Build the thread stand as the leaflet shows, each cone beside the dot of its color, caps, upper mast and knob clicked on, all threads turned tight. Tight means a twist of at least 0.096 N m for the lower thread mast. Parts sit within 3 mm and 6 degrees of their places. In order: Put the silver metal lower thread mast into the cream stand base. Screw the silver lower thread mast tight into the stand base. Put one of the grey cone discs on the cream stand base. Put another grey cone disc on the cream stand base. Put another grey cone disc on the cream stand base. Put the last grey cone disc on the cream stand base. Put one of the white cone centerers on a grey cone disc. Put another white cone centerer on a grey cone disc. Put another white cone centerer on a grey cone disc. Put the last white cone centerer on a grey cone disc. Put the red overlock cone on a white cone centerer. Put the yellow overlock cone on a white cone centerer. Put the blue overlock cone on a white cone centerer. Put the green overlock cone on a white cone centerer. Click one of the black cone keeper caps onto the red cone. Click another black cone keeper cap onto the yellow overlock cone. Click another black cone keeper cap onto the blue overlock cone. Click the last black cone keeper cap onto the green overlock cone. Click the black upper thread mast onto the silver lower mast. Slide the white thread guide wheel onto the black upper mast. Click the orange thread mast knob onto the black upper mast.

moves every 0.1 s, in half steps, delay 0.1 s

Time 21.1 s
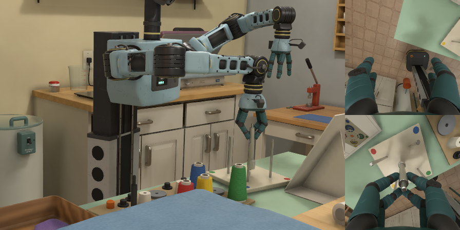C511 R565590665500600500402500481010t519488631i519514631m481505628r481493628e498531629 L603550753500600500451500413112t519566631i519434631m481434631r481566631e564508818

R497514503
R496516502
R496516502
R497514500
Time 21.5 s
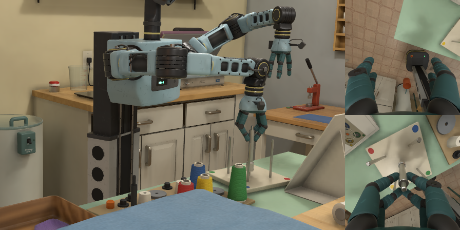C511 R565592666497600499402497481010t519488631i519514631m481505628r481493628e499532630 L603550753500600500451500413112t519566631i519434631m481434631r481566631e564508818

R497514500
R497514500
R497512500
hold
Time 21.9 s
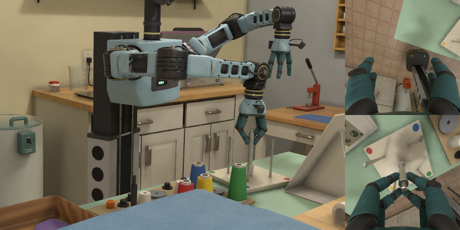C511 R565595666497600499402497481010t519488631i519514631m481505628r481493628e499533630 L603550753500600500451500413112t519566631i519434631m481434631r481566631e564508818

R497498500
hold
hold
hold
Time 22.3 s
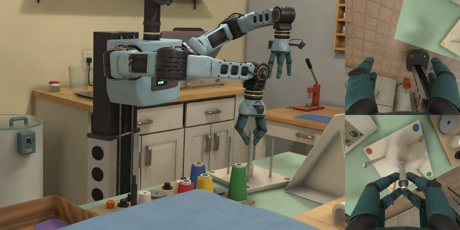C511 R565595666497600498402497481010t519488631i519514631m481505628r481493628e499533630 L603550753500600500451500413112t519566631i519434631m481434631r481566631e564508818

hold
hold
R504498501500546500500
R514498499501594498500
R519500496501634498500e512500510
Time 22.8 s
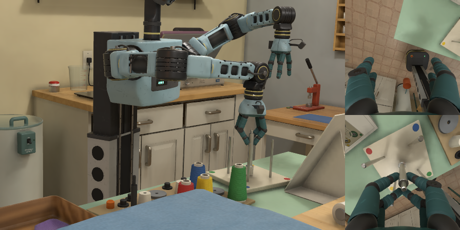C511 R565595666497600499401497485010t519488631i519514631m481505628r481493628e499533630 L603550753500600500451500413112t519566631i519434631m481434631r481566631e564508818

R521500491501650498500e511498509
R520500486500656500500e511496509
R515500482500658500500e505498504
R511500478500658500500e500496500
